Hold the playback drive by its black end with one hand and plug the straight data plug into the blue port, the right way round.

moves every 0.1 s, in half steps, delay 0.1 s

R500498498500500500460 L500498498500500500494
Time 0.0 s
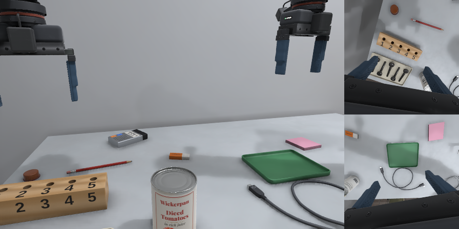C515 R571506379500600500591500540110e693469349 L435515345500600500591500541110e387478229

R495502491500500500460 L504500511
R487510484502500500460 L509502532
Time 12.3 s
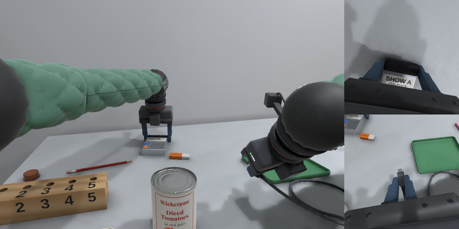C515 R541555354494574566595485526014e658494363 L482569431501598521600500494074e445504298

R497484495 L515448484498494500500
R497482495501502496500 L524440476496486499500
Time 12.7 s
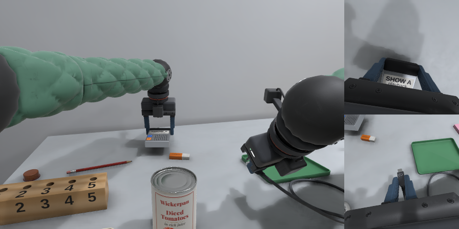C515 R540553353496574567595483525014e656492364 L486559428500598519600500502074e443499297

R491486494504508490500e460484510 L537464447485440495500e518492513
R491488494502508488500e458476509 L538476443483440495500e516500511
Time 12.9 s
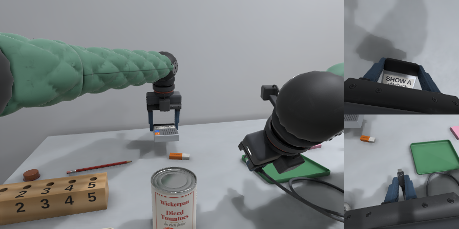C515 R540551353500574568595480522014e652490365 L490555422497599514597500523074e443497297

R491490494502506488500e454472507 L536484441485442493500e511506508
R491488494502506488500e458468509 L539490438485440491500
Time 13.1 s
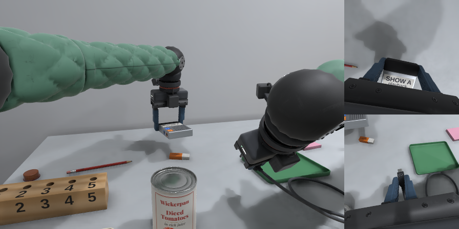C515 R539551353505573568595475520014e647487366 L494553417497600508590500544074e442496297

R491488494502506488500e456472507 L539492434486440489500e497522493
R489490494502508488500 L540498430488440488500
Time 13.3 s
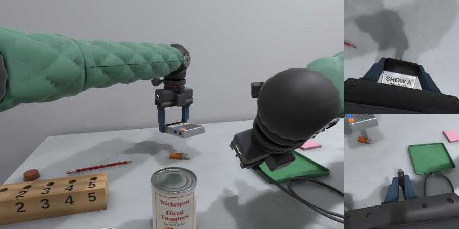C515 R538550353508572569594472518014e645485366 L497552412498600504581500559074e441497296

R489488494502508488500 L538496429490440486500
R489496492502508488500 L537508425490440486500
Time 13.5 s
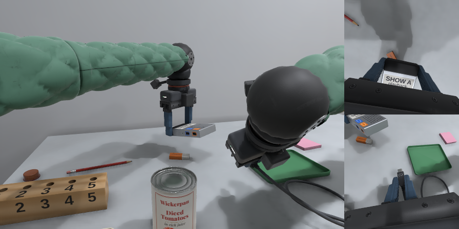C515 R537549352513571569594468515014e640482367 L502552405501600500566499575074e439499294

R487492494502506488500e449450504 L534506429490440484500
R485492493502506490500e443442501 L530506430492442485500
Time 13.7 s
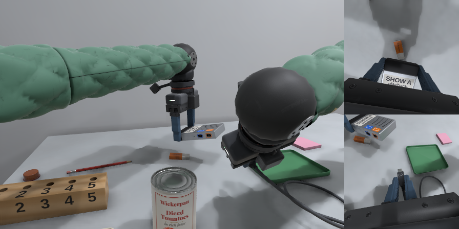C515 R536549352518570569593464512014e636482367 L506553397506600498548499588074e435503291

R485490491501506492500e453460500 L529508426495440483500e464542462
R487494492499504494500e464480498 L526508427497442483500
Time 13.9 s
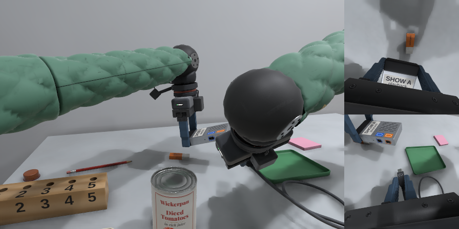C515 R534548351523569569591460510014e628473367 L510554388514599498522499597074e429509285

R491492494499502496500e470476497 L524506429498454486500
R495496495e478480496 L519508432498470489500
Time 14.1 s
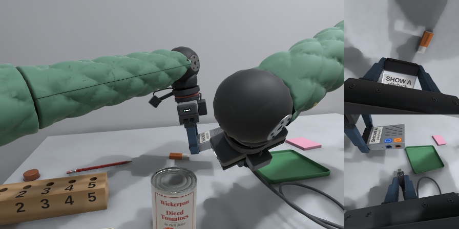C515 R533548351525568569591458509014e626472367 L512555383518598500505499600074e426510282

R496496497e486488498 L515504444499484494500
L509502457
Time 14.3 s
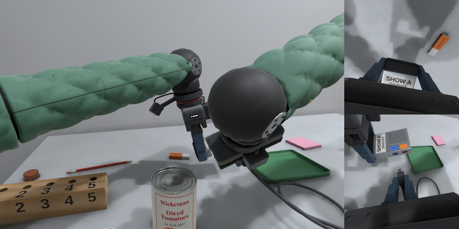C515 R532547351526568568590458508014e623468367 L514557374522597502492500600074e421515276

R500496498 L505496470
L503498480
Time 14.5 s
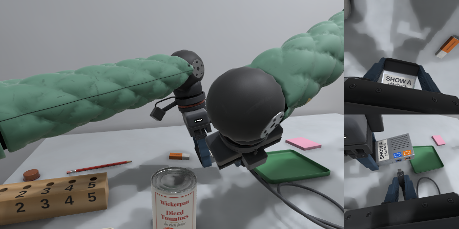C515 R532547351526569568590458509014e623468367 L515557371522597503491499600074e420514275

L502496490
L501496494
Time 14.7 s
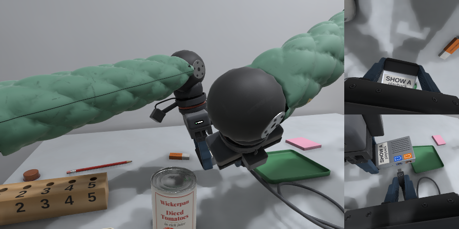C515 R532547351526569568590458509014e623468367 L515557369522597502491500600074e419515274

L501496496
hold
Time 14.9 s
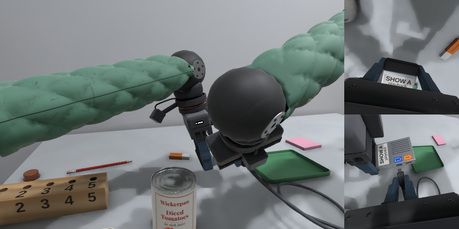C515 R532547351526569568590458509014e623468367 L515557368523597502491500600074e419515274

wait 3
L502496498500498498500
hold
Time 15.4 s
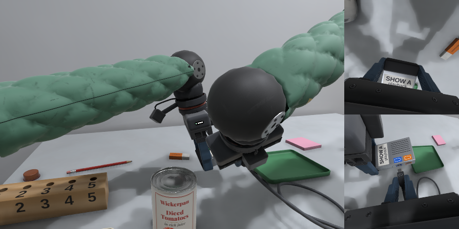C515 R532547351526569568590458509014e623468367 L515557368522597502491500600074e419515274

L502496498
hold
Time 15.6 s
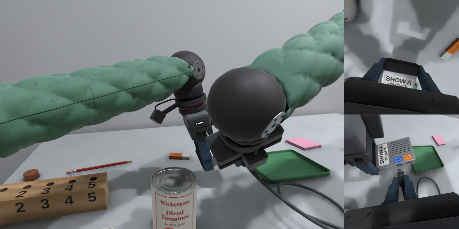C515 R532547351526569568590458509014e623468367 L515557368523597502490500600074e419515273

hold
R502496502e494494497
R501494504e494480497
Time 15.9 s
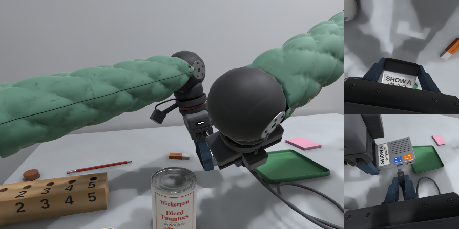C515 R532547351526569568590458509014e623467367 L516557368523597502490500600074e419516274

R501494506e496476497
R501496506e494476497
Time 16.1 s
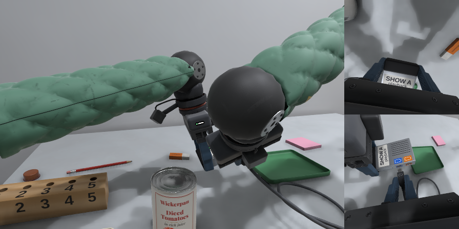C515 R532547352526569568590458509014e623463366 L515557368523597502490500600074e419515274

R499498506e490478496
R499498504e488478496
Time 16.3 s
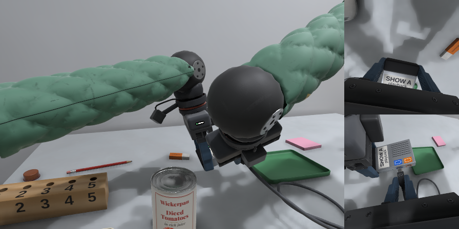C515 R532547353526568568590458509014e623462366 L515557368523597502490500600074e419515274

R499496504e490480496
Re492482497
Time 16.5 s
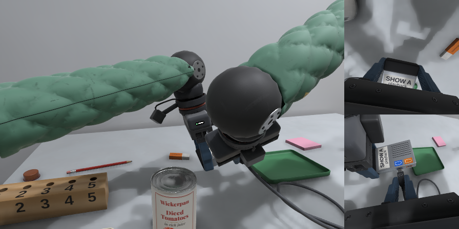C515 R532547353526568568590458509014e621457365 L515557368523597502490500600074e419515274

R500496502
R500496502
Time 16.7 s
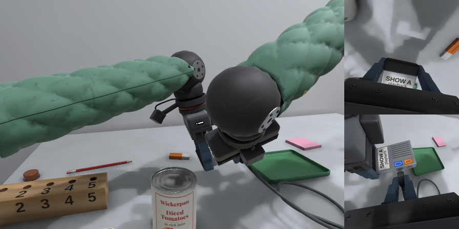C515 R532547354526569568590458509014e621456365 L515557368523597502490500600074e419515274

hold
hold
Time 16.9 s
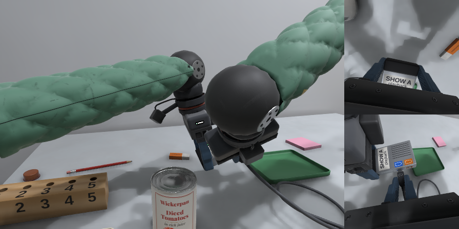C515 R532547354526569568590458509014e621456365 L515557368523597502490500599074e419515274

hold
R501498506502500500500 L501496494502506500500
R500496510 L502496490502508500500
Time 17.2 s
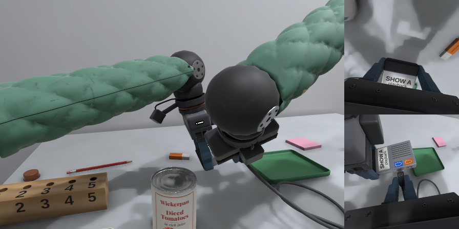C515 R532547354526569568590458509014e621456365 L515557368523597502490500600074e419515273

R500496514504498501500 L502496486500510500500
R499496518 L503498484500514500500
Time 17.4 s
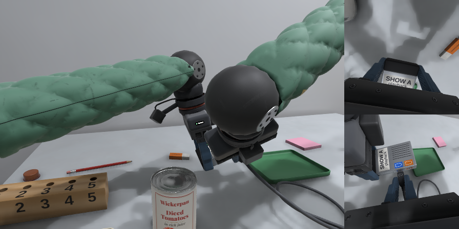C515 R532547354526569568590458509014e621456365 L515557368523597503491499600074e419515273

R499498518506498499500 L505498485502514500500
R499498518 L505498485502514500500
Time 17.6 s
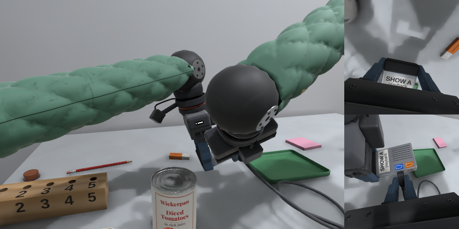C515 R532547355525569568590458509014e621455365 L515557368523597502492500600074e419515273

hold
hold
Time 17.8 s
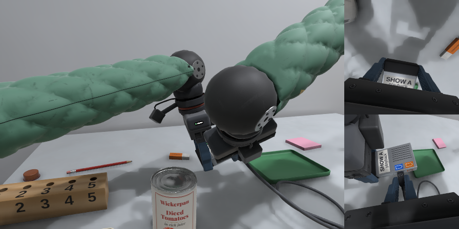C515 R532547356526568568590457509014e621455365 L515557368523597503492499600075e419515273

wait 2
R499498508504500503500 L506496491500506498500
R500498502502500502500 L507496497500502498500
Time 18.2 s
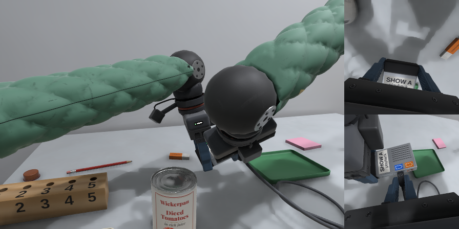C515 R532547356526568568590457509014e621455365 L515557368523597502492499600075e419515273

R500500498500500500500 L504496501500498500500
R501500494 L504496503500494500500
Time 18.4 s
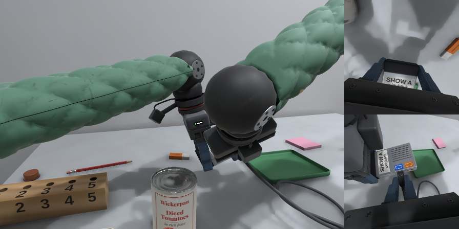C515 R532547356526568568590458508014e621456365 L515557368523597502492499600075e419516273

R499498492 L502496502
hold
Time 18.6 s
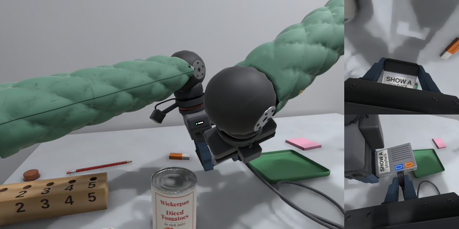C515 R532547356526568568590457508014e621456365 L515557368523597502491500600075e419516274

R499496494 L500496500500498500500
R501496496
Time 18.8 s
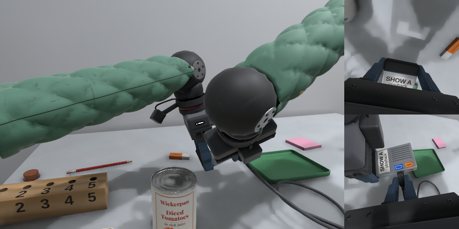C515 R532547356526568569590457508014e621456365 L515557368523597502491500600074e419516273

L502496498500498500500
hold
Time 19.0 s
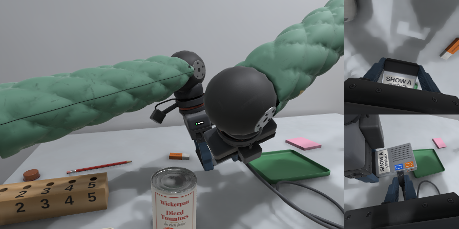C515 R532547356526568568590457508014e621456365 L515557368523597502491500600074e419516274

hold
L500496500
R499496496500500500521
hold
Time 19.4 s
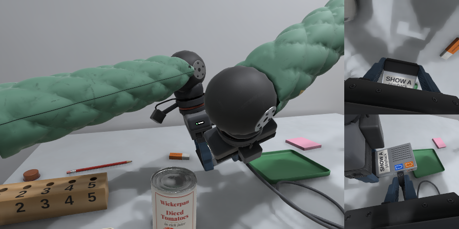C515 R532547356526568568590457508014e621456365 L515557368523597502491500600074e419516274

hold
hold
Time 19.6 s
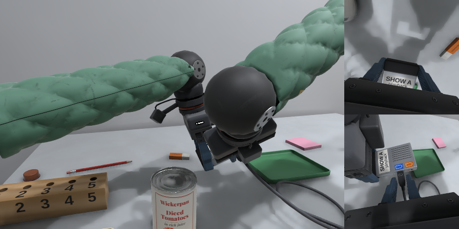C515 R532547356526568568590457508033e621456365 L515557368523597502491500600074e419516274

R500498498
hold
R501496496
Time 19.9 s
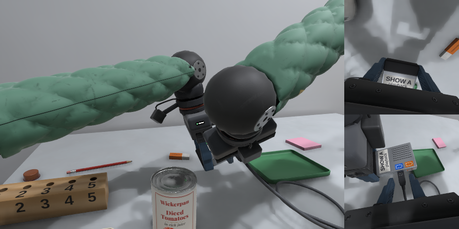C515 R532547355526568568590457508035e621456365 L515557368522597503490500600074e419516274

R498486486e490492498
R494474473e477462492
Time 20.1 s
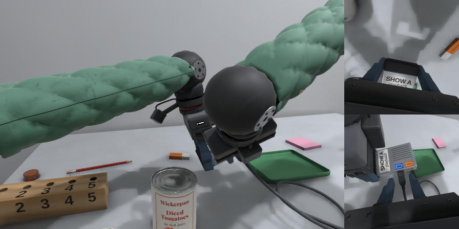C515 R532546355526568568590457508035e620454365 L515557369522597503490500600074e419516274

R491456454e464440484
R494442436e458418475 L499496496
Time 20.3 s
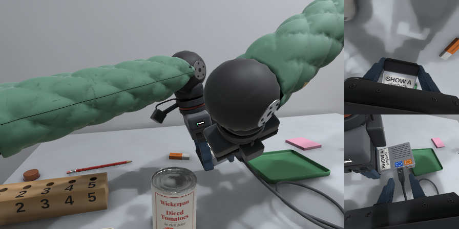C515 R531544352526568568590457509035e619451364 L516557369522597502490500600074e419516274

R507434422e468416472 L496504497499500508500
R520432418e473412465 L492514499498502522500
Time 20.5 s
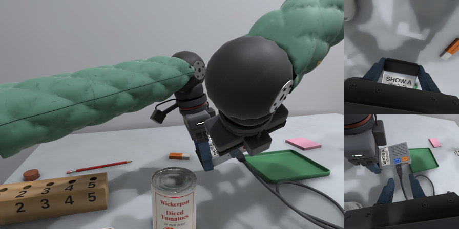C515 R531537345526568569590458509035e614442361 L515557368522598502490500600074e419516274

R528448430e481420466 L492522499495502540500
R526466452e493450479 L492522499495500552500
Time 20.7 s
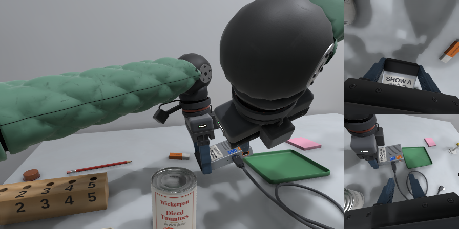C515 R534530334526568569590457509035e610427355 L514561368506600501491500600074e422512278

R518482475e501484492 L494524501496500548500
L496526501496502534500
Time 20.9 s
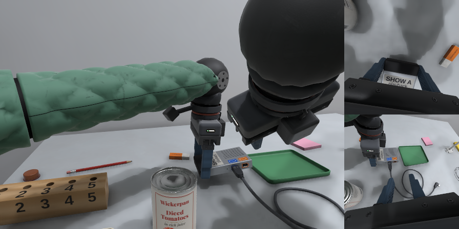C515 R536528331525568569590457509035e610425354 L513563368491600500491500600074e425509281

L498526500499500518500
R498496498 L500522498
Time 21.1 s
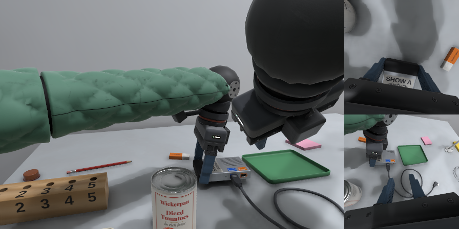C515 R536528331526568568590457509035e610424354 L513566369481598498492500600074e428507285

L501514496500500500500
L501504496
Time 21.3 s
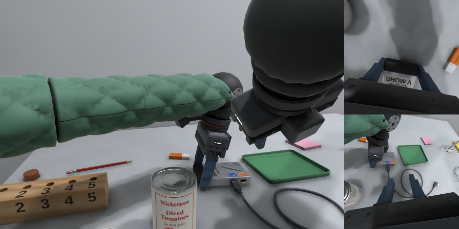C515 R536528331526568568590457508035e610424354 L513569369479598498492500600074e430508286

L500500498
hold
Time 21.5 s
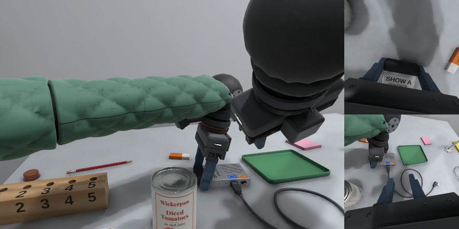C515 R536527331526568568590457508035e610424353 L513570368479598498492500600074e430509286

hold
hold
R500498498 L500498498502500500523
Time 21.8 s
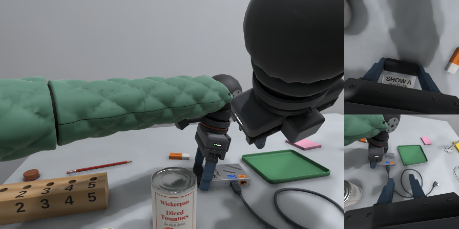C515 R536527331526568568590457508035e610424353 L513570368480598498492500600074e430509286

hold
hold
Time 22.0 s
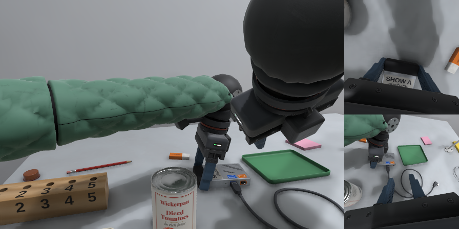C515 R536528331526568568590457508035e610424353 L513570368480598499492500600089e430509286

hold
hold
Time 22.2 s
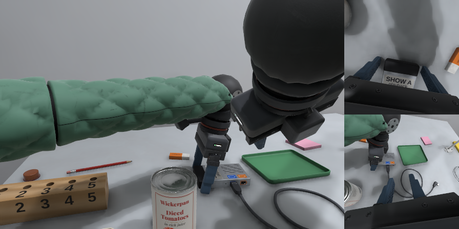C515 R536528331526568568590457508035e610424353 L513570368480598499492499600097e430509286

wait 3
L500488498
L500474498e505486507
L502452498
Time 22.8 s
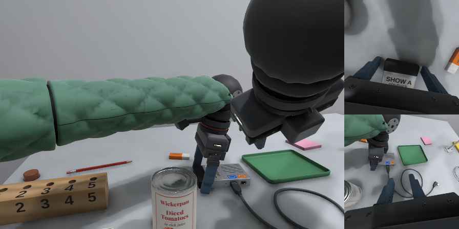C515 R536528331526568568590457508035e610424354 L513570368479598499492500600097e430509286

L504430499
L506418499
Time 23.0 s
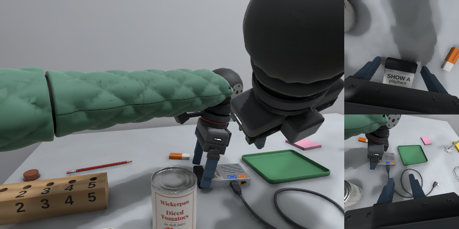C515 R536527331526568568590457508035e610424354 L513565369479598499492499600097e429505286

L506410499e508462513
L508408499e508454513
